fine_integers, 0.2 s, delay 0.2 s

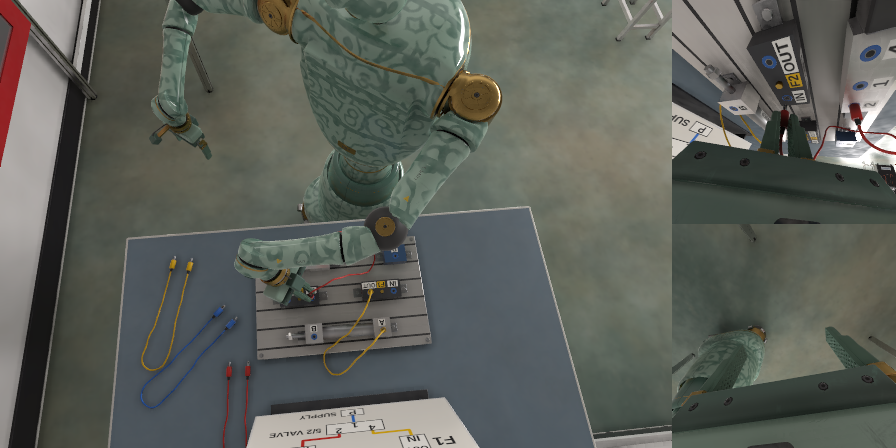R 347 -452 775, 0 0 -100, 0 -100 0, 110. L 542 142 889, -10 56 -82, -99 -16 1, 12. Base. Camera 658 284 1904, -29 -17 -94, -56 83 2
34732,-45209,77478,31409,22,-11,11000,54209,14173,88880,-20444,17408,6428,1159,0,0,0

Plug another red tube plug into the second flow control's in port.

34721,-45197,77493,31407,23,-3,11000,54188,14230,88043,-20446,17403,6428,0,-4,6,1
